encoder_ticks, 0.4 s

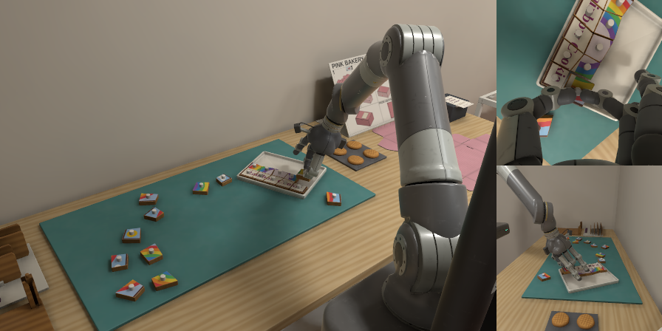R joints 37 42 6 88 10 49 -22, 661 -276 70, 30 19 -93, 75 -65 11, 5, tips 0 -17 158, 30 96 176, 0 11 160, -30 105 172. Torso joints 769. Base. Camera -216 596 806, 70 -51 -51, -59 -81 0
2467,2531,2117,3054,2158,2610,1801,5,0,-17,158,30,96,176,0,11,160,-30,105,172,769,0,0,2048

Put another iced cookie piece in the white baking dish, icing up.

2481,2525,2137,3097,2198,2526,1788,0,0,-12,155,30,96,176,0,4,156,-30,108,170,769,0,0,2048
